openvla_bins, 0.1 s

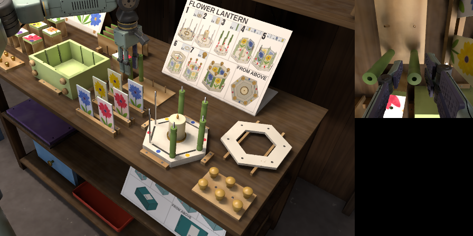R -168 -185 1153, -4 77 64, -61 49 -62, 36. Camera 701, 4 -77 -64

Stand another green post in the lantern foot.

128 128 128 128 129 129 1
